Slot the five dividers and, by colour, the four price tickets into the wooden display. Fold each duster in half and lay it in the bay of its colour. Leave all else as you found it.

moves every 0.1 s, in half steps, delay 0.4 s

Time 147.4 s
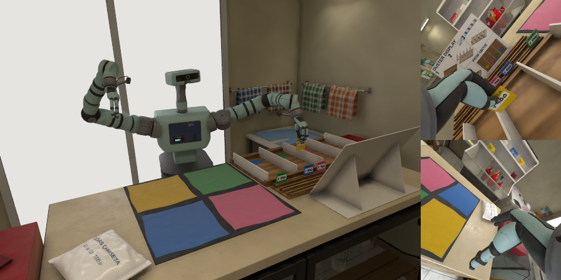C518 R402557545500600500524500403080t513490603i518589604m503590605e352566596 L613610591503600497463504593000t513468604i518455605m504456606e586573685

L539496574500502498500
L539496572
L537496572500502500500
L537496572e495512528
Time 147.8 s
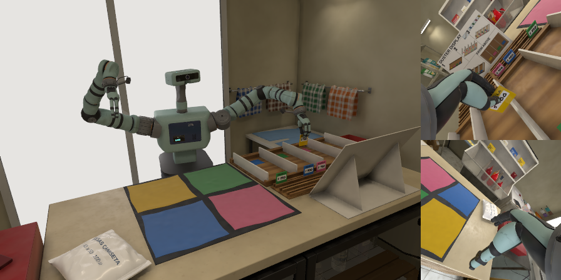C518 R402557545500600500524500403080t513490603i518589604m503590605e352566596 L621610606503600496465505594000t514468604i517455605m504457606e579565695

L537496570e499522528
L537496570e501526526
L537498572e501528524
L539498572e503528520
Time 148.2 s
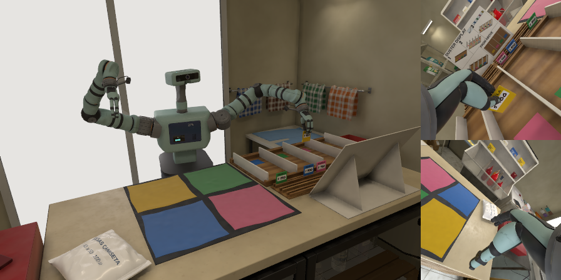C518 R402557545500600500524500403080t513490603i518589604m503590605e352566595 L629610622503600495467506594000t514468604i517455605m504457606e575562702

L539498574e505532516
L539500574e507536512
L537502570502500498500e508536508
L535502566e510532502
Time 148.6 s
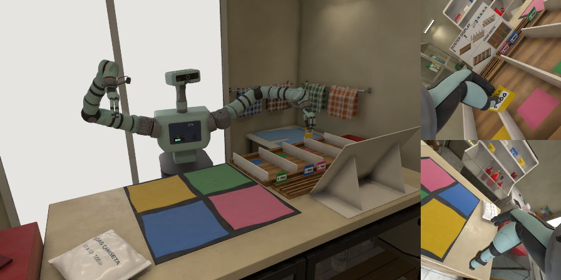C518 R402557545500600500524500403080t513490603i518589604m503590605e352566595 L638610638503600495467506594000t514468604i517455605m504457606e575568708

L531502560e512528497
L528504551e512526493
L522504543e510524492
L516504535t499495499e508520492
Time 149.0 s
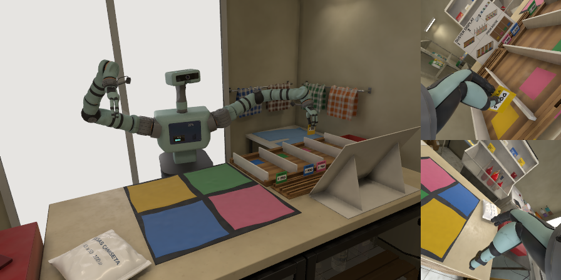C518 R402557545500600500524500403080t513490603i518589604m503590605e352566595 L647610654503600495467506594000t514468604i517455605m504457606e576576711

L511504527e506514494
L505504520e504510498
L503508514e500510500
L502512510e502512500
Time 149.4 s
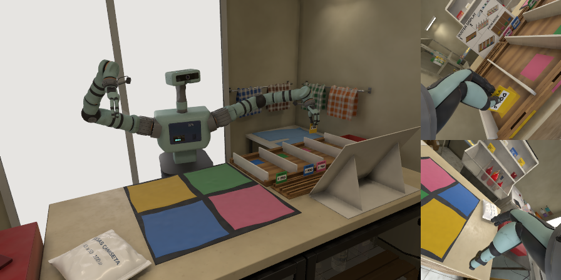C518 R402557545500600500524500403080t513490603i518589604m503590605e352566595 L653612665503600495467506594000t514468604i517455605m504457606e579582710

L500520506e502518502
L500528506
L498532504
L498530504
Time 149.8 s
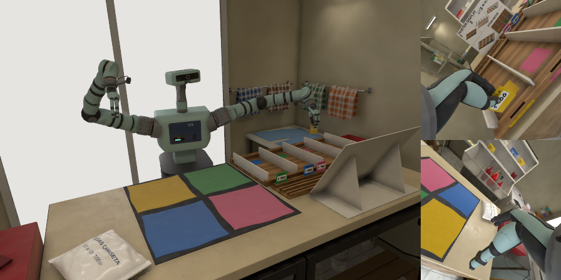C518 R402557545500600500524500403080t513490603i518589604m503590605e352566595 L655615670503600495467505594000t513469604i517455605m504457606e580585709

L498518504
hold
hold
hold
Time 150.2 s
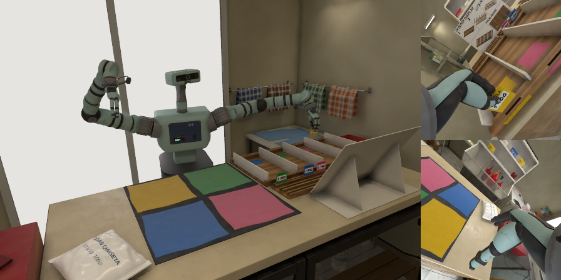C518 R402557545500600500524500403080t513490603i518589604m503590605e352566595 L656621670503600496467505594000t513469604i517455605m504457606e579588710

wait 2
L496494500
hold
L496496502
hold
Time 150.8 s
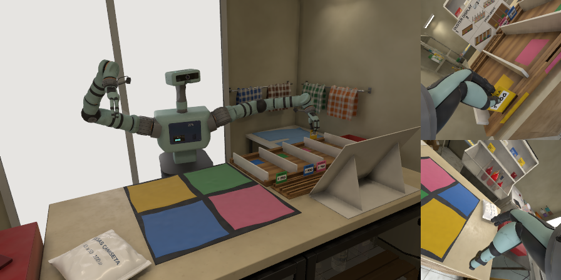C518 R402557545500600500524500403080t513490603i518589604m503590605e352566595 L656624671503600496467505594000t513469604i517455605m504457606e579589711

L498496502
hold
hold
L496498502500500498500
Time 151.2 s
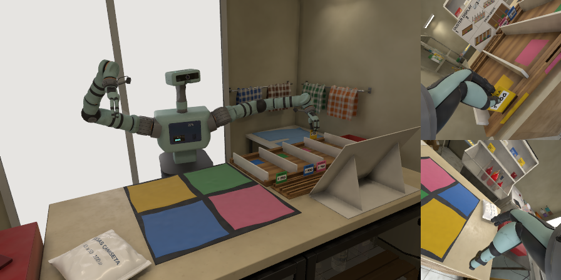C518 R402557545500600500524500403080t513490603i518589604m503590605e352566595 L656624670503600496467505594000t513469604i517455605m504457606e579589711

L496498502500502496500
L496498504500502496500
L498498504502502496500
L498500502
L496498502500500498500
L496498502500500496500
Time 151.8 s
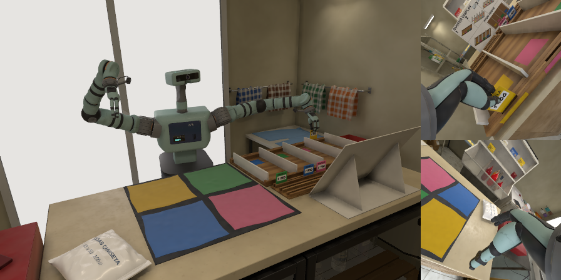C518 R402557545500600500524500403080t513490603i518589604m503590605e352566595 L656624671505600496468505594000t513469604i517455605m504457606e579590712

hold
hold
hold
L498496502
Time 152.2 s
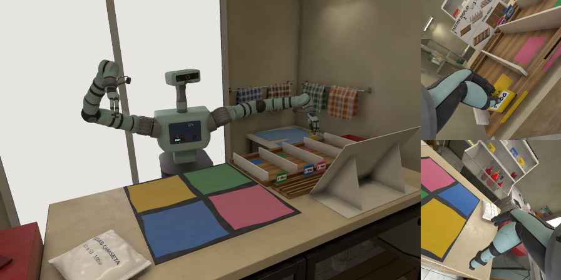C518 R402557545500600500524500403080t513490603i518589604m503590605e352566595 L656625671507600497469505595000t513469604i517455605m504457606e578590713

hold
hold
L498496502502502500500
L498498502
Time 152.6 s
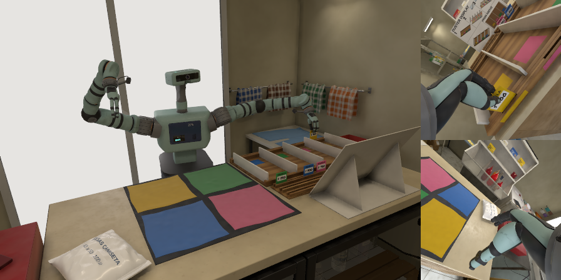C518 R402557545500600500524500403080t513490603i518589604m503590605e352566595 L655625671508600497469505595000t513469604i517455605m504457606e578590713

hold
L496498502
L496500502
L498500502
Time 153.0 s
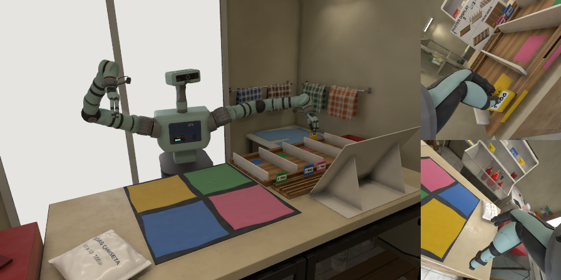C518 R402557545500600500524500403080t513490603i518589604m503590605e352566595 L656625671508600498469505595000t513469604i517455605m504457606e578590713

L498500502
L498498502
hold
hold
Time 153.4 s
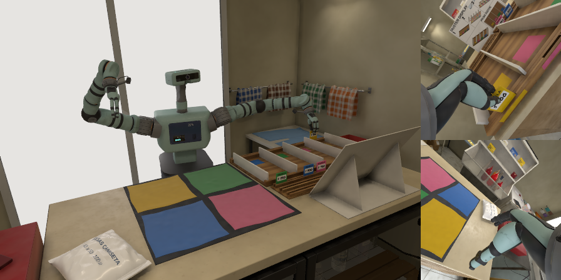C518 R402557545500600500524500403080t513490603i518589604m503590605e352566595 L655626671508600498470504595000t513469604i517455605m504457606e578590713

L498498502
L498502502
L496504502
L496506502
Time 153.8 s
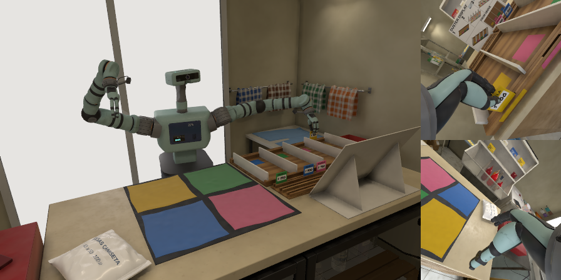C518 R402557545500600500524500403080t513490603i518589604m503590605e352566595 L656626671508600498470504595000t513469604i517455605m504457606e578590713

L498506502
L498506502
L498506502
L498506502
